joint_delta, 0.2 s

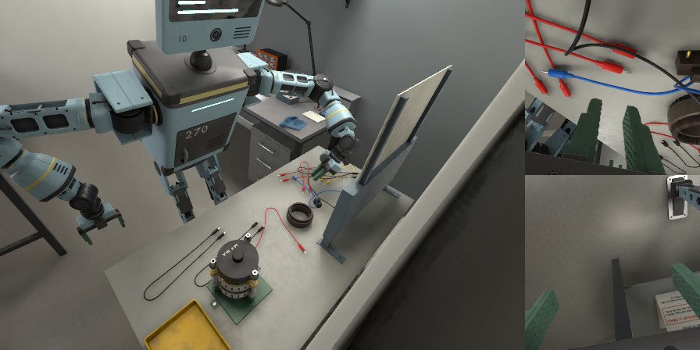R joints 86 109 -147 130 -164 32 -120, 30 -447 716, -1 2 -100, 0 100 2, 110. L joints 106 63 -109 88 122 -75 -114, 421 350 848, -32 -45 -84, 79 -61 2, 22. Torso joints 444. Base. Camera 809 -444 1563, -50 56 -66, 69 72 9

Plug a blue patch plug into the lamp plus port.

L492476502504461447415500 B500500500
